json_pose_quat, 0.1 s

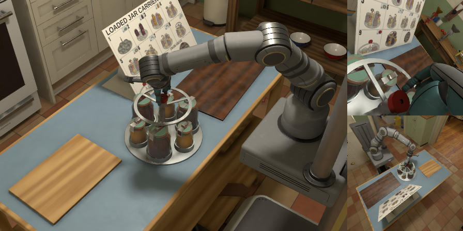R 448 216 973, 0 0 -100, 27 -96 0, 26, tips 13 13 104, 13 67 106, 5 36 58. Base. Camera -148 986 1816, 42 -59 -69, -81 -59 0
{"arm": {"position": [0.448, 0.216, 0.973], "rotation": [0.000, 0.991, 0.134, 0.002], "gripper": 0.026, "thumb": [0.013, 0.013, 0.104], "index": [0.013, 0.067, 0.106], "middle": [0.005, 0.036, 0.058]}, "base": [0.000, 0.000, 0.000]}

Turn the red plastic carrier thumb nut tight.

{"arm": {"position": [0.447, 0.216, 0.973], "rotation": [0.000, 0.892, 0.452, 0.002], "thumb": [0.013, 0.012, 0.104], "index": [0.013, 0.066, 0.106], "middle": [0.005, 0.037, 0.061]}}
